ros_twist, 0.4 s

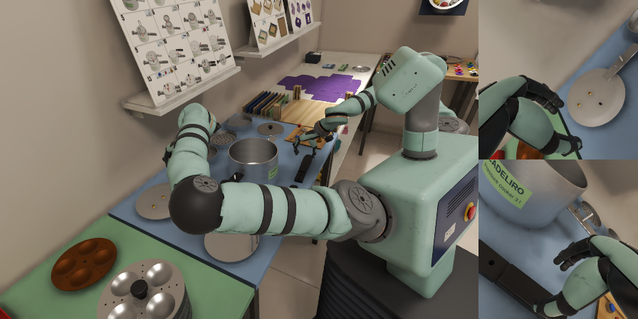R 499 -117 70, -1 0 -100, 91 42 -1, 54, tips 13 6 105, 18 72 106, 3 73 105. L 539 388 217, 0 0 -100, -91 -42 0, 44, tips 12 -11 105, 17 -67 105, 3 -68 105. Base. Camera -109 621 685, 68 -47 -56, -59 -80 -5

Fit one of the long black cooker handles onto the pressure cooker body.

right_twist: {linear: {x: -0.009, y: -0.003, z: -0.090}, angular: {x: 0.01, y: -0.02, z: 0.13}}
right_gripper: {position: 0.054}
right_thumb: {thumb_x: 0.000, thumb_y: 0.000, thumb_z: 0.000}
right_index: {index_x: 0.000, index_y: 0.000, index_z: 0.000}
right_middle: {middle_x: 0.000, middle_y: 0.000, middle_z: 0.000}
left_twist: {linear: {x: 0.000, y: 0.000, z: 0.000}, angular: {x: 0.00, y: 0.00, z: 0.00}}
left_gripper: {position: 0.044}
left_thumb: {thumb_x: 0.000, thumb_y: 0.000, thumb_z: 0.000}
left_index: {index_x: 0.000, index_y: 0.000, index_z: 0.000}
left_middle: {middle_x: 0.000, middle_y: 0.000, middle_z: 0.000}
cmd_vel: {linear: {x: 0.000, y: 0.000}, angular: {z: 0.000}}
